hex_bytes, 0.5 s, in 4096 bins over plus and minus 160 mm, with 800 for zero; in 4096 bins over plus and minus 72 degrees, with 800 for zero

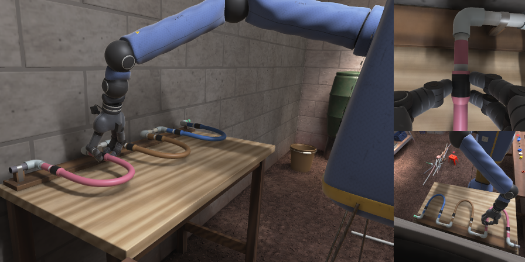R -309 332 974, -25 93 26, 57 -8 82, 20, tips 0 -20 175, 15 22 178, -15 23 178. Base. Camera 395, 1 24 97, 100 -4 0

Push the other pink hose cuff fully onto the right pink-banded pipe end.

7FB8007FA800813806F73800800800800800800800800800808802800
